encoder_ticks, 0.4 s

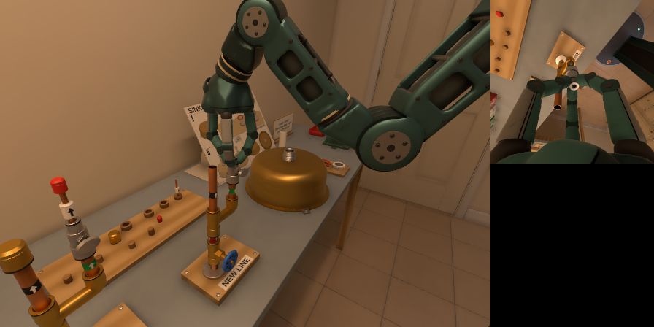R joints -23 26 111 -11 -102 -163, 485 163 260, -7 4 -100, -100 -2 7, 9, tips 0 -10 152, 13 8 152, -11 6 151. Torso joints 766. Base. Camera 212 510 467, 51 -74 -44, -82 -57 1
1781,2346,3307,1920,884,195,9,0,-10,152,13,8,152,-11,6,151,766,0,0,2048

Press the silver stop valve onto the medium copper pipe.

1748,2360,3289,1879,871,196,8,0,9,141,-12,-8,135,12,-7,135,765,0,0,2048
